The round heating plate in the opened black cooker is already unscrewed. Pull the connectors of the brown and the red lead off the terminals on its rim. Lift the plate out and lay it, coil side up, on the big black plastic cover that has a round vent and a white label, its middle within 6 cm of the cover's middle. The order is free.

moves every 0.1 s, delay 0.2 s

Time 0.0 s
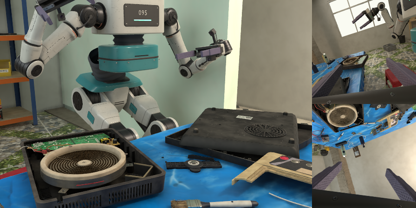C514 R438491494548530418584457534128e377540561 L535533594429507430431515571128e545561697

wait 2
R501501499501500499500
R503502497503500496500
R505502496505501494500
R507504495508501492500
R508505493510502490500e505498492
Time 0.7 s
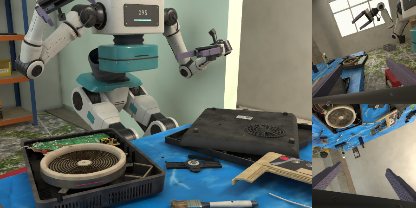C514 R439492493549531419582453532128e377540560 L535533594429507430431515571128e545561697

R510506491512502488500e507498490
R512507490513503487500e507497490
R514509490515504486500e507496490
R516510489518505485500e506495488
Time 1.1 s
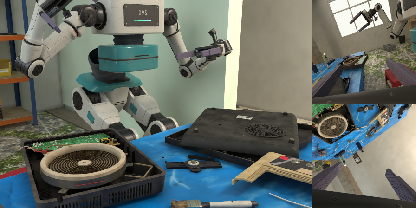C514 R443494489552535423573435520128e379539557 L535533594429507430431515571128e545561697

R516512487520506484500e507494487
R517513487521507483500e508494488
R518514487522509483500e509492487
R518516487524511484500
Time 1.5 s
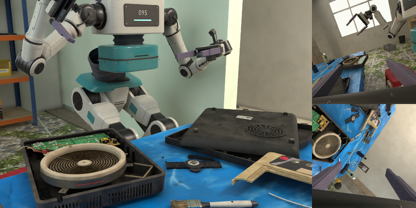C514 R450499484556544429556418493128e382536551 L535533594429507430431515571128e545561697

R517517486525513484500
R516518486525515485500
R515520486526517486500e508489487
R513521486526519486500e506487488
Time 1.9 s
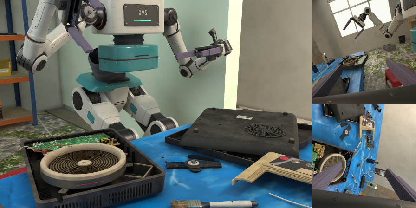C514 R458507478556555438529417453128e386532545 L535533594429507430431515571128e545561697

R510522486525521487500e506487489
R506522485525524489500e506487489
R503522485524526490500e506485489
R499522485522527490500e504485491
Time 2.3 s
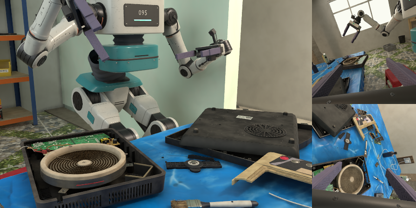C514 R464516471550568446494441420128e389526540 L535533594429507430431515571128e545561697

R495522485521529491500e503486492
R491522485520531493500e503485492
R487521485518532494500e502485493
R483519486515532494500e500486495
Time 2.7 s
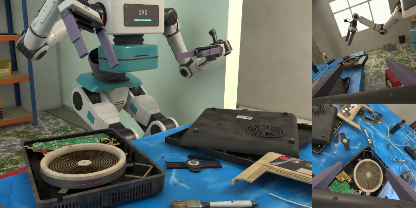C514 R463527464538580453451474417128e392520535 L535533594429507430431515571128e545561697

R480518486513532495500e499486496
R478516486512532496500e500486496
R476514487510532496500e500487496
R474512489508531497500e498489498
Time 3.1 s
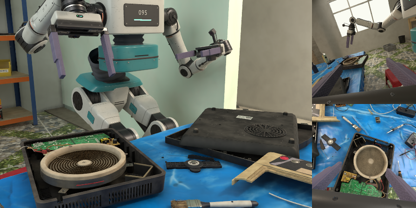C514 R455535458522588458415496448128e392513532 L535533594429507430431515571128e545561697

R474511490506529497500e498489498
R475510491505527498500e498492500
R475508492504524498500e499492499
R477507494502522499500e498492499
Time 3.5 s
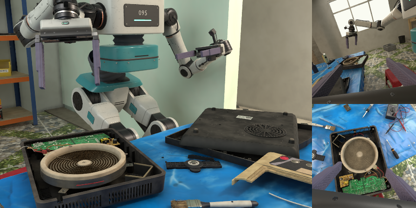C514 R443541453507592462400505492128e392508531 L535533594429507430431515571128e545561697

R479505495501520499500e498493499
R482504496501517499500e498495500
R485503497501513499500e499497500
R489502498501510500500e500497500
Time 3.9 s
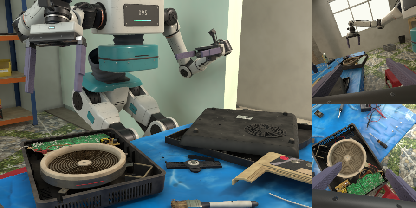C514 R433544450497593464404507526128e391504531 L535533594429507430431515571128e545561697

R492501499500507500500e500497499
R496501499500503500500e499498500
hold
R500500500500500500500
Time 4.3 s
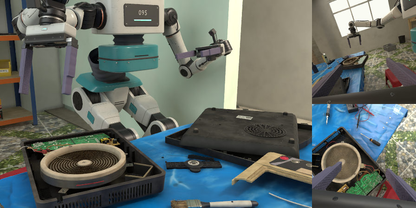C514 R428544449493594466408507539128e391503531 L535533594429507430431515571128e545561697

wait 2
R500501500 L500501500
R500507500e501507500 L500507500e500507500
R500515500e501516500 L500515500e500515500
R500521500e500520500 L500520500e500520500
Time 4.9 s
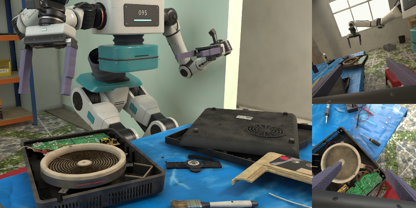C514 R428545449493594466408507539128e391503531 L535534594429507430431515571128e545561697

R500521500e500521500 L500521500e500521500
R500517500e501519500 L500518500e501519500
R501510500e501511500 L500510500e501512500
hold
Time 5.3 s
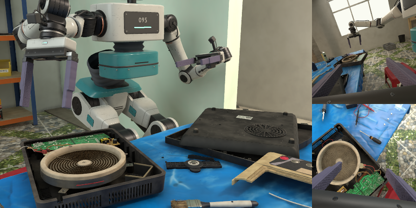C514 R428554449493594466408507539128e391511531 L535543594429507430431515571128e545569697

hold
hold
hold
R499502500501500500460
R499509499503501500460
